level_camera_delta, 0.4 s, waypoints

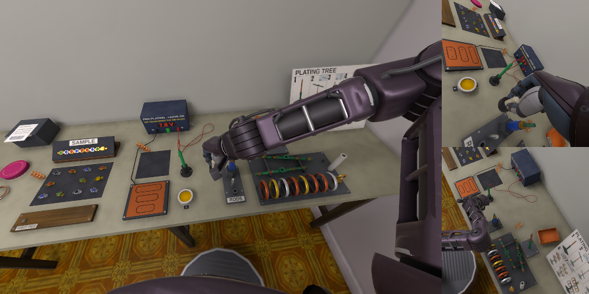R -21 391 258, 1 100 0, -66 0 75, 6, tips 13 29 104, 20 47 105, 6 49 105, -9 36 47, -18 35 43. Base. Head 7 51. Camera 560, 0 78 63, 100 0 0

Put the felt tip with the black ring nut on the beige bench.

R489597489500529501494t500511496i499495498m499493497r500499500l500500500 B500500500
